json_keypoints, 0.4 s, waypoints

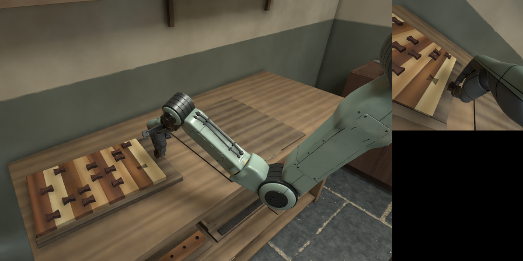R 656 123 94, 4 -2 -100, 95 -29 5, 1, tips 20 42 148, 21 70 150, 8 54 78, -13 51 69. Base. Camera 89 557 649, 56 -61 -56, -74 -67 0
{"arm": {"points": [651.2, 126.3, 214.0, 646.3, 126.5, 93.7, 666.1, 120.4, 94.6], "thumb": [19.6, 41.9, 148.3], "index": [21.4, 70.0, 150.1], "middle": [8.4, 53.6, 77.8], "ring": [-13.3, 50.5, 68.9]}, "base": [0.0, 0.0, 0.000]}

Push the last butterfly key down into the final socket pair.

{"arm": {"points": [677.0, 180.3, 202.9, 673.1, 181.7, 82.5, 692.4, 175.7, 83.5], "thumb": [20.4, 48.4, 146.5], "index": [22.3, 63.5, 148.2], "middle": [8.3, 53.6, 77.8], "ring": [-13.2, 50.6, 68.8]}, "base": [-0.1, 0.0, 0.000]}
